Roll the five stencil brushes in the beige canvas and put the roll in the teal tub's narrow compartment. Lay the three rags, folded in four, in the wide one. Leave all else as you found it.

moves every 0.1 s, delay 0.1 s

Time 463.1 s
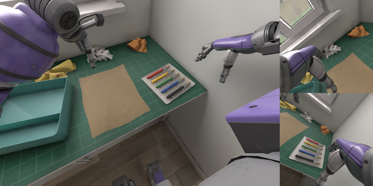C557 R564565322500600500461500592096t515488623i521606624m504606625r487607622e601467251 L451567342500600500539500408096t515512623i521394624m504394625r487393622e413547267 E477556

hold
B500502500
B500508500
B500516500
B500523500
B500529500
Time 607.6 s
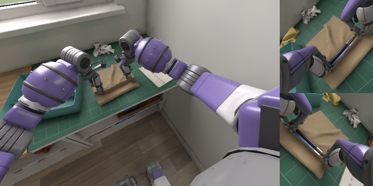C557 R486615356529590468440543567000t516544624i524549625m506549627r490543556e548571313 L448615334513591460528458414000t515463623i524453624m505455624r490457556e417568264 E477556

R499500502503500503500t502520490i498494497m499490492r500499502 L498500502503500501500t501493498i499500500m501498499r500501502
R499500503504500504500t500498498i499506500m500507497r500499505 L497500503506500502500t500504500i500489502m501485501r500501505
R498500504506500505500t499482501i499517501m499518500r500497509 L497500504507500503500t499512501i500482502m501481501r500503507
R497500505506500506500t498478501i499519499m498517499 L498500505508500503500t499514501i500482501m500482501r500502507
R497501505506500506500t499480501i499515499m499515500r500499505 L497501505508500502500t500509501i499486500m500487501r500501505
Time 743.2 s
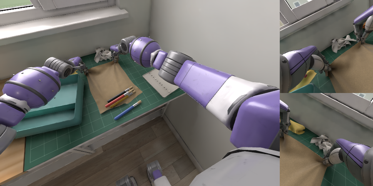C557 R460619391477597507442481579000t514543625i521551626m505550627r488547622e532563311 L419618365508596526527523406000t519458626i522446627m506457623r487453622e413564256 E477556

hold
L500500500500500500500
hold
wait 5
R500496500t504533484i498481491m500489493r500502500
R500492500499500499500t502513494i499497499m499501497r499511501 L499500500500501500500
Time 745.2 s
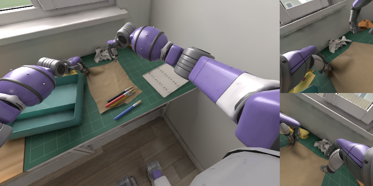C557 R463604378483598502441488580032t515523624i521571625m504571625r488571622e547561314 L419618365514596523517521404000t520458626i522446627m506459622r487453622e412561257 E477556

R509497455498500498500 L500500500500503500500
R509501455498500497500e522506495
R510505454497500497500e520506494 L500500500500501500500
R510506454497500497500e517506493 L500500500500502500500
R509506455497499497500
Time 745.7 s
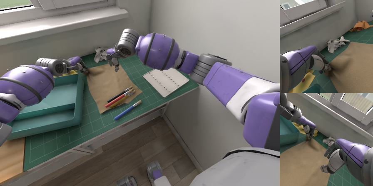C557 R468602354487599500441492581032t515523624i521571625m504570625r488571622e560565311 L419618365514596523513521403000t520458626i522446627m506459622r487453622e412561257 E477556

R509507454497499497500 L500500500500501500500
R510507453497500497500 L500500500500501500500
R510507456498500497500 L500500500500502500500
R509510461
R508514467498500498500 L500500500500501500500
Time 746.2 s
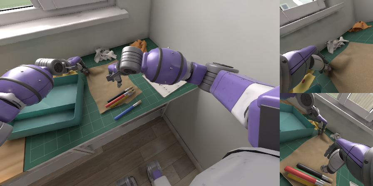C557 R473606330491600497441498581032t515523624i521571625m504570625r488571622e567570307 L419618365515596522510521403000t520458626i522446627m506459622r487453622e412561258 E477556

R507517476e507507493
R505519484
R503520491
R502519496
R501515499
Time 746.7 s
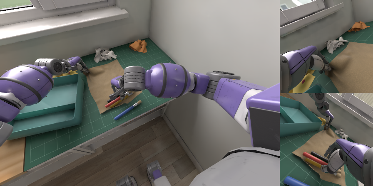C557 R476615318493600495441500581032t515523624i521571625m504570625r488571622e570575302 L419618365515596522509521403000t520458626i522446627m506459622r487453622e412561258 E477556

R500511500
hold
R500502500
hold
hold
Rt500505500i500496500m500495500r500494500
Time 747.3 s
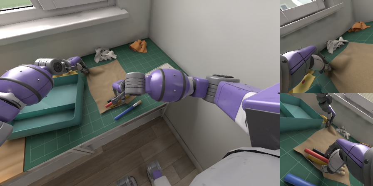C557 R476620318493600495441500581032t515523624i521571625m504570625r488571622e570577301 L419618365515596522509521403000t520458626i522446627m506459622r487453622e412561258 E477556

hold
Ri500496500m500495500r500494500
Rt500504500i500496500m500501500r500494500
Rt500504500i500496500m500501500r500494500
Rt500504500i500496500r500494500
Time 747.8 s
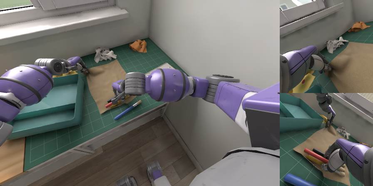C557 R476619318493600495441500581022t515528624i521566625m504566625r488564622e570577301 L419618365515596522509521403000t520458626i522446627m506459622r487453622e412561258 E477556

Rt500504500i500495500r500494499
Rt500504500r500494499
Rt499499500i500495500r500499499
Rt500502499i500499500m500499500r500501500
Rt500509497i500497498m500498499
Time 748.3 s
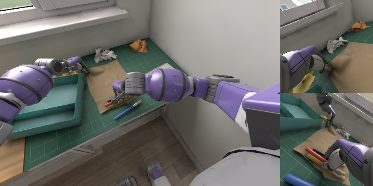C557 R476619318493600495441500581017t515531625i521560626m504567625r488557622e570577301 L419618365515596522509521403000t520458626i522446627m506459622r487453622e412561258 E477556

Rt501515496i500495498m500496499r500499500
Rt501515496i499493498r500498499
Rt501512496i499491497r500497499
Ri499489496m500498499r500496498
hold
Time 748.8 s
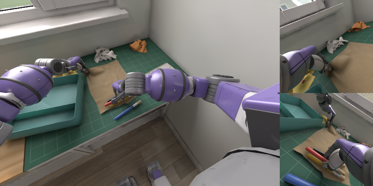C557 R476619318493600495441500581012t516535624i521561626m504563624r487559622e570577301 L419618365515596522509521403000t520458626i522446627m506459622r487453622e412561258 E477556

Ri500490497
Rt500512496r501498499
R500498500
R500494501
R499490503
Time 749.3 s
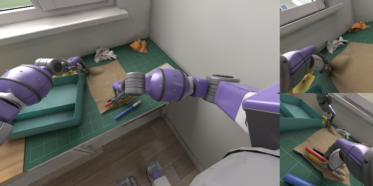C557 R476619318493600495441500581012t516535624i521560625m504562623r488558621e570577301 L419618365515596522509521403000t520458626i522446627m506459622r487453622e412561258 E477556

R497486505
R493486510
R489489517500501500500
R485494526500502500500e483494510
R480497534500502500500e478493511
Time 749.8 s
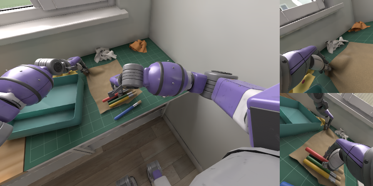C557 R474613322493600495441500581012t516535624i521560625m504562623r488558621e567575304 L419618365515596522509521403000t520458626i522446627m506459622r487453622e412561258 E477556

R477500538500502500500e474494510
R476500541500503500500e471494509
R476501540501503501500e471494508
R476501541501503501500
R477503539501503500500
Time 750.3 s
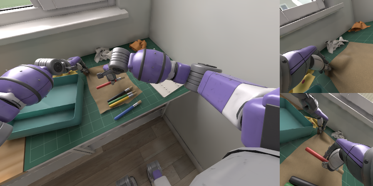C557 R462613342493600495445501584012t516535624i521560625m504562623r488558621e554571309 L419618365515596522509521403000t520458626i522446627m506459622r487453622e412561258 E477556

R480505535
R483510529501502500500
R488513522
R491514514
R495514509
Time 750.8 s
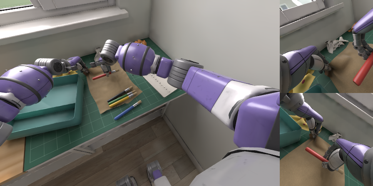C557 R453617358493600495448501586012t516535624i521560625m504562623r488558621e539568310 L419618365515596522509521403000t520458626i522446627m506459622r487453622e412561258 E477556

R498512504
R499509501
R500505500
hold
hold
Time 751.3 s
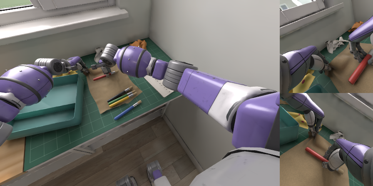C557 R451622361493600496448500586012t516535624i521560625m504562623r488558621e535569309 L419618365515596522509521403000t520458626i522446627m506459622r487453622e412561258 E477556

R500500500500499501500
R500501500500495501500
R500502500500492500500
hold
R500500500500498500500
